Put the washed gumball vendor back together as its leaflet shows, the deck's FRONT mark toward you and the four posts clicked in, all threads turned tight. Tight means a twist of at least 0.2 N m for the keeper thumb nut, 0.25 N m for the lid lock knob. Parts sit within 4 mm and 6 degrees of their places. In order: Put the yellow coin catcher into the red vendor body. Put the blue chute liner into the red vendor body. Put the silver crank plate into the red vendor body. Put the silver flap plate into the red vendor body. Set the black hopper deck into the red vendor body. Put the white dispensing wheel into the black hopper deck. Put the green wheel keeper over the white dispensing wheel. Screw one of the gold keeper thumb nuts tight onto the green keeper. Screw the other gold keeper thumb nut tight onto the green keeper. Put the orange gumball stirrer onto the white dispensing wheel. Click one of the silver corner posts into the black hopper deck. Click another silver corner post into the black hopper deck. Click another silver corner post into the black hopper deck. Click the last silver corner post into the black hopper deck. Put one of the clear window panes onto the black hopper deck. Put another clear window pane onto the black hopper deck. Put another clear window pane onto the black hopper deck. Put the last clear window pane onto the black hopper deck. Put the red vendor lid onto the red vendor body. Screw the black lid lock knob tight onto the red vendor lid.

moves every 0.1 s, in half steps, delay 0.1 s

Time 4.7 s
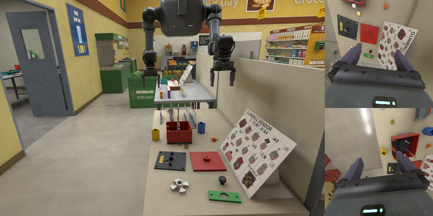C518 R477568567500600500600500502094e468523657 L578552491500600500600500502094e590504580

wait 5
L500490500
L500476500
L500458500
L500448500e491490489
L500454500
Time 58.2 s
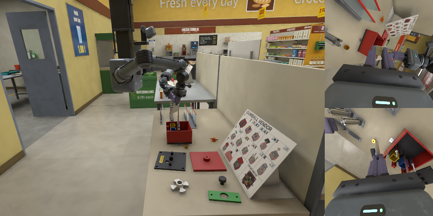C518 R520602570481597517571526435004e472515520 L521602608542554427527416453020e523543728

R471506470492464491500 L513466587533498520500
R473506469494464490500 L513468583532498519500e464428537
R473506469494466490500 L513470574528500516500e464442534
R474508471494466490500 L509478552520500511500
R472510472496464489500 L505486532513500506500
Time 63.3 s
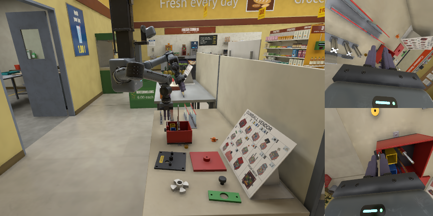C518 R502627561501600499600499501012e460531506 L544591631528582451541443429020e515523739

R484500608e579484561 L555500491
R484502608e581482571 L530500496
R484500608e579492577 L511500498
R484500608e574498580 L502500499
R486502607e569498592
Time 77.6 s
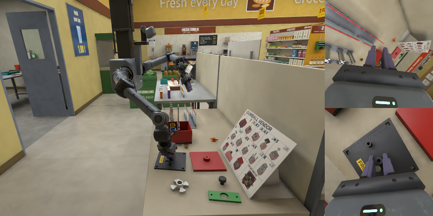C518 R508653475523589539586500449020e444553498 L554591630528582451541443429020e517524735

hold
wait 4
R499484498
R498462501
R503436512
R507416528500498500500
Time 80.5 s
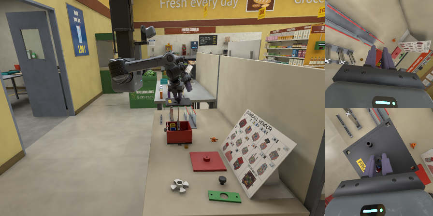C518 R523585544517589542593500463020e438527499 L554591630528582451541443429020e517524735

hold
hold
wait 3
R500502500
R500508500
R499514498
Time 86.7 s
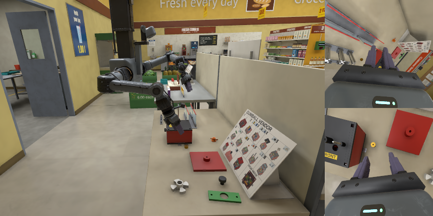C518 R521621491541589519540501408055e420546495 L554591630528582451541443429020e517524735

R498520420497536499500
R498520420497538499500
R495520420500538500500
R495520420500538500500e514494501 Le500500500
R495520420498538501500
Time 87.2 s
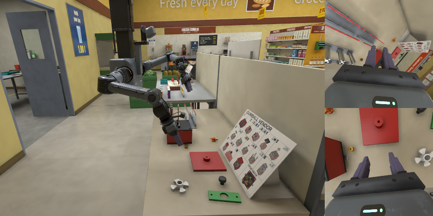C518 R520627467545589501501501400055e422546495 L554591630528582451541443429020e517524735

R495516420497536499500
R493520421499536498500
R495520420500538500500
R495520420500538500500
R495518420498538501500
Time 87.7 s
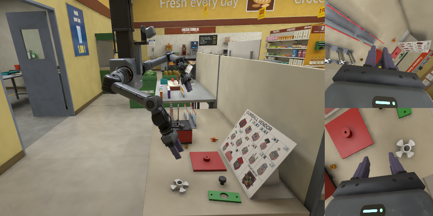C518 R518632446543589487469501405055e429546495 L554591630528582451541443429020e517524735

R493520421498538501500
R494520425499536498500
R494518430500532500500
R495512447498524501500
R500508468498516501500
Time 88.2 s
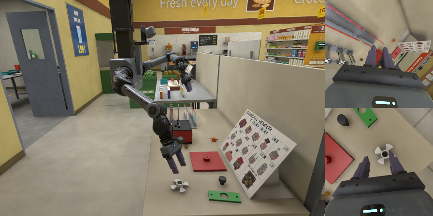C518 R516637424536589473439501421055e445551498 L554591630528582451541443429020e517524735

R498504485
hold
hold
hold
hold
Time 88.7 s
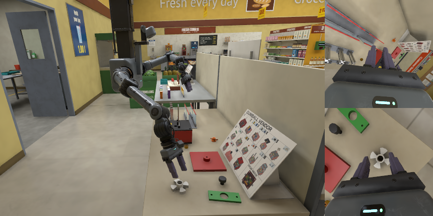C518 R516638420533589470433500426055e450554500 L554591630528582451541443429020e517524735

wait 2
R500508500
R500520500
R500534500499502498500
R502544499
R500546500
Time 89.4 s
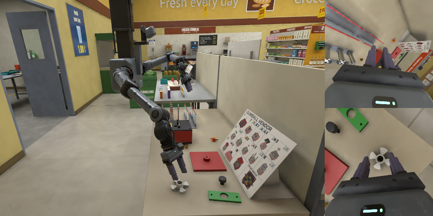C518 R516642420534589470433500426055e451556501 L555591630528582451541443429020e517524735

R501540502
R500528500
R499518498
hold
hold
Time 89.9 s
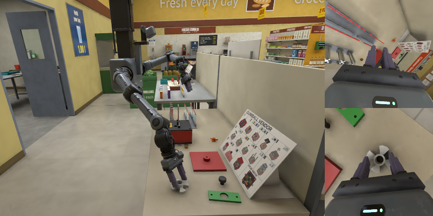C518 R516652420534589469433500426055e455564504 L554591630528582451541443429020e517524735

hold
R500500500500500500460
R500500500500500500460
R500500500500500500460
hold
R500500500500500500460
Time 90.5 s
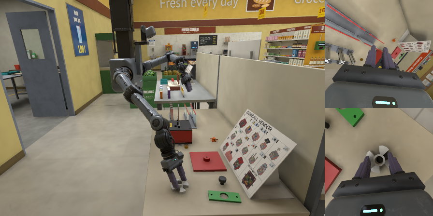C518 R516652420534589469433500426036e455564504 L554591630528582451541443429020e517524735

R500500500500500500465
hold
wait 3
R500482507500498500500
R497462518500496500500
R496444537500490500500
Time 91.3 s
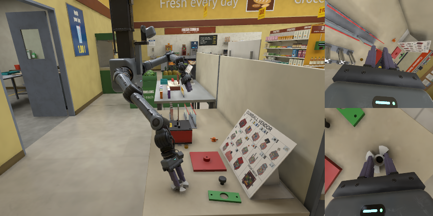C518 R516651421534589469433500426032e453562503 L555591630528582451541443429020e517524735

R501436562500482500500
R506436582501476502500
R510440593503472501500
R509440596502470499500
R508440594500470500500
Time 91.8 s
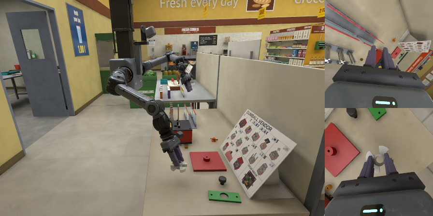C518 R517632442540589477449500414032e427548495 L555591630528582451541443429020e517524735

R508440594501472502500
R508440594503472501500
R508440594503470501500
R508440594503470501500
R509440596500472500500
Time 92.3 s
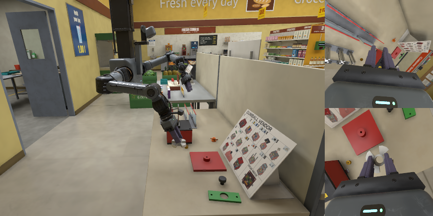C518 R519617465544589487472500404032e418547495 L554591630528582451541443429020e517524735

R509442596500472500500
R508442594503470501500
R508440594503470501500
R507440595503472501500
R508440597503472501500
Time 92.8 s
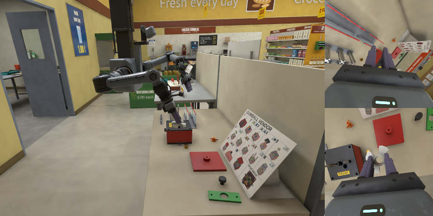C518 R521600491546589499500499400032e416545495 L554591630528582451541443429020e517524735

R508442597501472502500
R508442597501470502500e530470504
R508448597501470502500
R507454600503470501500
R507474604503468501500
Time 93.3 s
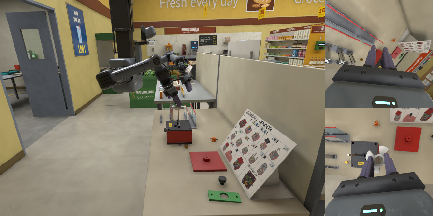C518 R522583521544589513530499404032e424538495 L554591630528582451541443429020e517523735

R507494604501468502500
R504524583501476502500
R504552555502484499500
R503582529502490499500
R501600509e494522497
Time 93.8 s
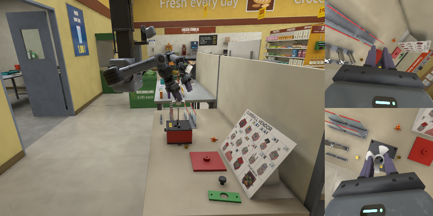C518 R524586542540589523550500413032e431537496 L555591630528582451541443429020e517523735

R500606500e491522496
R499600498
R499582498
R499558498
R501530497
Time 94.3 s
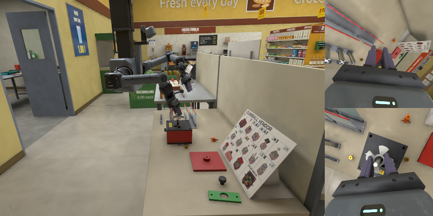C518 R524613544539589524551500414032e430543495 L554591630528582451541443429020e517523735

hold
R499500498
hold
hold
hold
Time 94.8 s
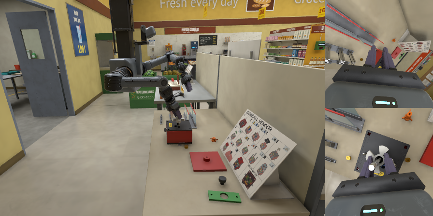C518 R524617543539589524551500414032e430544495 L554591630528582451541443429020e517523735

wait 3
R501504502
R501508502
R500510500
R502512499
R502512499
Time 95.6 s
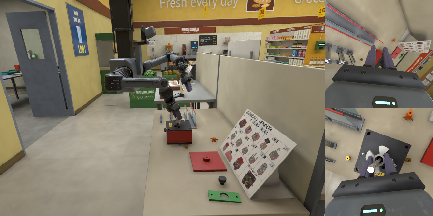C518 R524619543539589524551500414032e431544495 L554591630528582451541443429020e517523735

R500508500
R500506500
hold
hold
hold
R500504500
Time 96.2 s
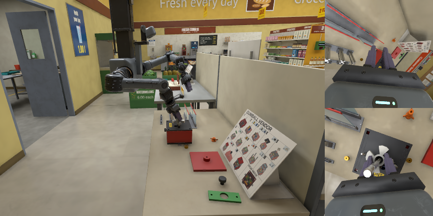C518 R524620543539589524551500414032e431545496 L554591630528582451541443429020e517523735

R500510500
R500516500
R500520500
R498518501
R498512501
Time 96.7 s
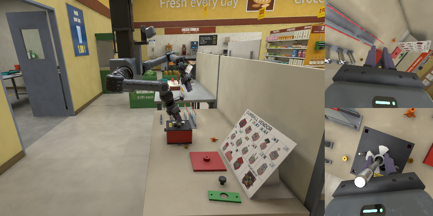C518 R524624543539589523551500414032e431545496 L554591630528582451541443429020e517523735

R500506500
hold
hold
R500504500500500500515
hold
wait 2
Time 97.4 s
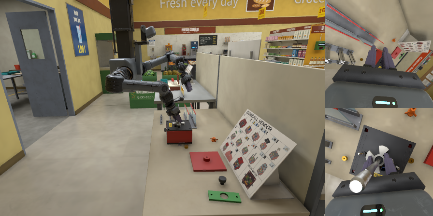C518 R524625543539589524551500414039e432546496 L554591630528582451541443429020e517523735

hold
hold
R496492498 L492500502
R492480493 L477500504
R486458492 L454500508
R480430493 L425500514
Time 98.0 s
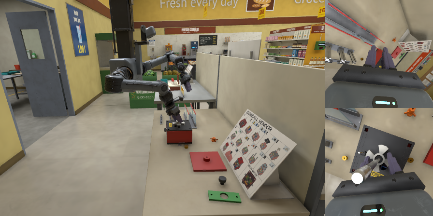C518 R523623543540589524551500414047e430546495 L552591630528582451541443429020e516523736

R483410494 L408500516e484488523
R489402502 L404502518e483484519
R496398509 L419500517
R499398514e511466503 L444500511
R496412530 L470500504
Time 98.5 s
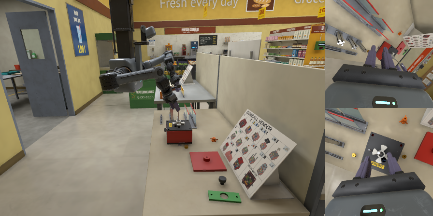C518 R519596543540589524551500414047e426540495 L528591635529582451541443429020e512521742

R492436551 L488500500
R490468575
R487496593
R484518597
R486530591e552480514
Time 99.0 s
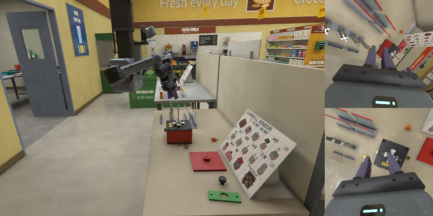C518 R517585559540589523551500414047e433534497 L525591635528582451541443429020e512520742

R488530574e545480513
R491522549
R494512526
R497504511
hold
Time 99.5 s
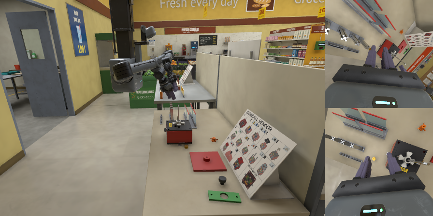C518 R514592576539589523551500414047e444530500 L525591635528582451541443429020e512520742

hold
B501500500
B506501500
B516503501
B528505502
B538507503
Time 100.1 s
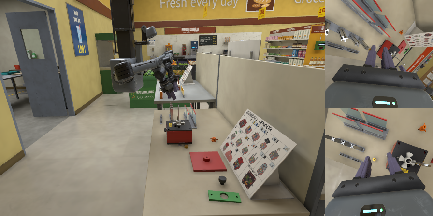C518 R516592577539589524551500414047e448530500 L527591635528582451541443429020e515520742

B547509504
B554510504
B559511505
B562512505
B563512505
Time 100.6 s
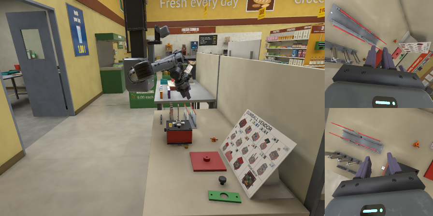C518 R545592578539589524552500415047e477530501 L556591637529582451542443429020e541520743

B561511504
R500500500 B557510504
B551509504
B544508504
B534507503
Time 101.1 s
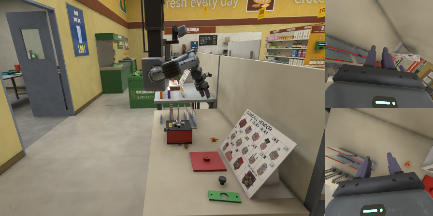C518 R581592580539589525554500416047e513530502 L590591639530582452543443430020e573520746

B524505502
B513502501
hold
hold
hold
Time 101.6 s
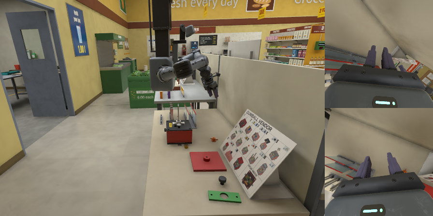C518 R593592581538589525554500416047e526530502 L602591640530582452544443430020e584520747

hold
hold
hold
hold
R496506481502508499500
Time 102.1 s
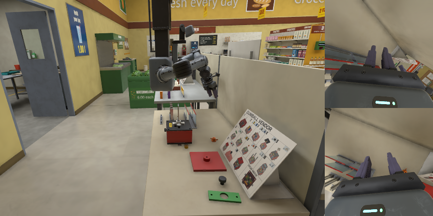C518 R592592581538589525554500416047e526530502 L601591640530582452544443431020e584520747

R492512458501516497500
R487520434501524497500
R484526412501532495500
R482528402503536494500
R481528400501536495500
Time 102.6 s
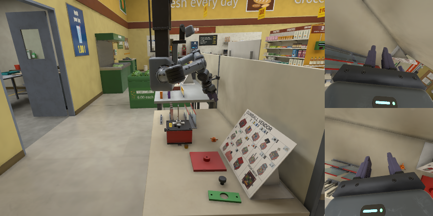C518 R590596567545587519538500408047e513537498 L601591640530582452544443431020e584520747

R482528402500536493500
R482530402500538493525
R480530401500538496500
R480528401499538494500e424536512
R480528398499538494500e430534515
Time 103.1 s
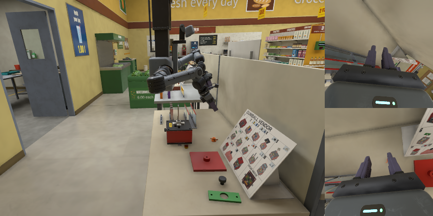C518 R584605537554584500500500400055e483551498 L601591640530582452544443431020e584520747

R481528400499536494500e438530517
R479528399499536494500
R479528399499538494500
R479528399496538493500
R479528399496538493500e468518516
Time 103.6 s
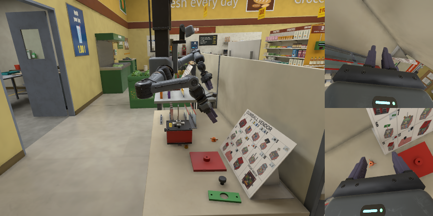C518 R579612511556581482468501405072e470557501 L601591640530582452544443431020e584520747

R477528400497538495500
R479526399496536493500
R477528400494536494500e491506508
R476528398495538496500e498506501
R477526400495538496500e504498495
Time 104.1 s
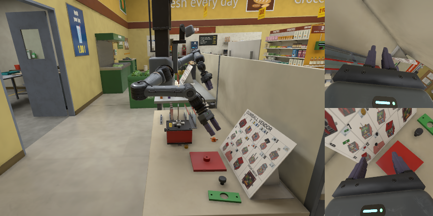C518 R573620483549577460437500423072e464559504 L601591640530582452544443431020e584520747

R477526400493536495500e511498496
R475528401494536497500e518498492
R476526403495538496500e527492487
R478526402494538497500e537490483
R476526403494536497500e539492484
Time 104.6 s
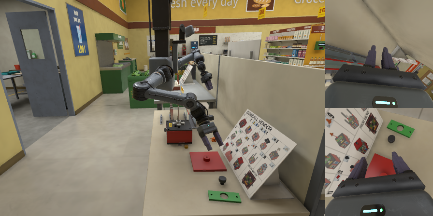C518 R565628454534573441413500451072e468559503 L601591640530582452544443431020e584520747

R475526401494536497500e551480480
R475526401492538498500e571466475
R476528403493538500500e588468477
R478528406495536499500
R476528407495536499500
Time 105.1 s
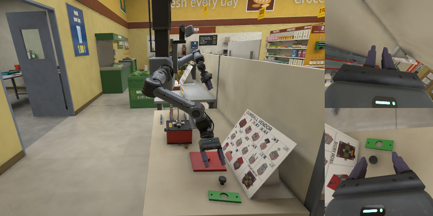C518 R558636426511568428401500485072e485553497 L601591640530582452544443431020e584520746

R478526414494534501500e607506498
R484520433496526500500
R490516455497520499500
R495508480
hold
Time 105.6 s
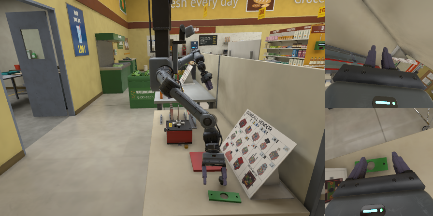C518 R552642404490565424401500514072e511555497 L601591640530582452544443430020e584521747

hold
hold
hold
R502500499
hold
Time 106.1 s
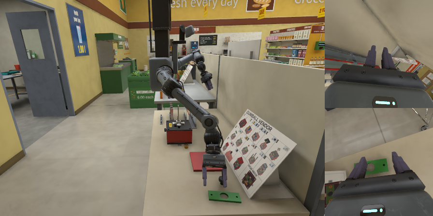C518 R552642404490565424401500514072e511554497 L601591640530582452544443430020e584521747

hold
hold
hold
R501514502
R501530502498500501500
R501544502
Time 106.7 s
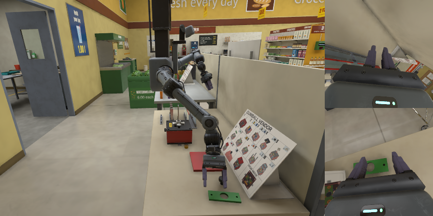C518 R552644404490564424401500514072e511555497 L601591640530582452544443431020e584521747

R501550502
R501540502
R500526500
R500514500
hold
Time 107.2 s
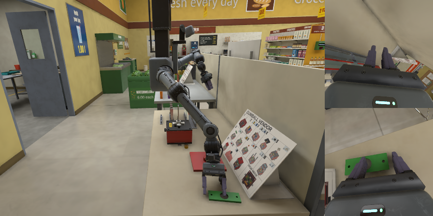C518 R552655405490564424401500513072e519561499 L601591640530582452544443430020e584521747

hold
R500500500500500500460
R500500500500500500460
R500500500500500500460
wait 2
R499500498500500500460
R500500500500500500460
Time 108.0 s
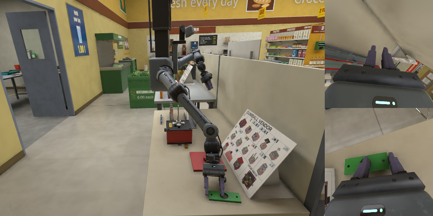C518 R552655405490564424401500514048e519562499 L601591640530582452544443430020e584521747

R500500500500500500490
R500500500500500500490
R500500500500500500490
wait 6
R499488510
R496474521500502500500
R479458528500506500500
